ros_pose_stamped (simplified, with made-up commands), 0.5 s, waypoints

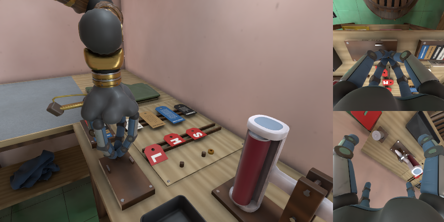R 645 -424 317, 0 0 -100, 0 100 0, 195, tips 0 -110 179, 109 0 179, 0 109 179, -109 0 179. L 387 8 49, 0 0 -100, -76 65 0, 2, tips 0 11 180, 12 0 179, 0 -11 180, -11 0 179. Camera 304 -397 365, 44 77 -45, 87 -48 3
right_pose: {position: {x: 0.6452, y: -0.4242, z: 0.3167}, orientation: {x: 0.000, y: -1.000, z: 0.000, w: 0.001}}
right_gripper: {position: 0.1954}
right_thumb: {thumb_x: 0.0000, thumb_y: -0.1096, thumb_z: 0.1789}
right_index: {index_x: 0.1094, index_y: 0.0000, index_z: 0.1790}
right_middle: {middle_x: 0.0000, middle_y: 0.1094, middle_z: 0.1790}
right_ring: {ring_x: -0.1094, ring_y: 0.0000, ring_z: 0.1790}
left_pose: {position: {x: 0.3867, y: 0.0076, z: 0.0491}, orientation: {x: 0.419, y: -0.908, z: -0.002, w: 0.000}}
left_gripper: {position: 0.0024}
left_thumb: {thumb_x: 0.0000, thumb_y: 0.0109, thumb_z: 0.1796}
left_index: {index_x: 0.0117, index_y: 0.0002, index_z: 0.1792}
left_middle: {middle_x: 0.0002, middle_y: -0.0110, middle_z: 0.1801}
left_ring: {ring_x: -0.0112, ring_y: 0.0002, ring_z: 0.1791}

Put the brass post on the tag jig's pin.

right_pose: {position: {x: 0.6452, y: -0.4242, z: 0.3167}, orientation: {x: 0.000, y: -1.000, z: 0.001, w: 0.001}}
left_pose: {position: {x: 0.3860, y: 0.0076, z: 0.0396}, orientation: {x: 0.419, y: -0.908, z: -0.002, w: 0.000}}
left_gripper: {position: 0.0000}
left_thumb: {thumb_x: 0.0000, thumb_y: 0.0062, thumb_z: 0.1768}
left_index: {index_x: 0.0058, index_y: -0.0007, index_z: 0.1761}
left_middle: {middle_x: 0.0009, middle_y: -0.0032, middle_z: 0.1761}
left_ring: {ring_x: -0.0079, ring_y: 0.0002, ring_z: 0.1773}
